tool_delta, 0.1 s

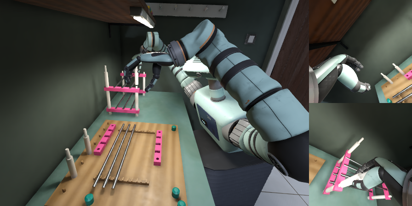R -102 199 874, 0 100 0, -88 0 47, 16, tips 13 25 105, 19 54 107, 3 53 107. L -41 127 396, -42 91 0, 91 42 2, 43, tips 9 -11 104, 18 -67 106, 4 -67 105. Base. Camera 512, 2 42 91, 100 -4 0

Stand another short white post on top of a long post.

R500499501499499500485t500508498i500497499m500496499 L500500500t500500500i500501500m500500501
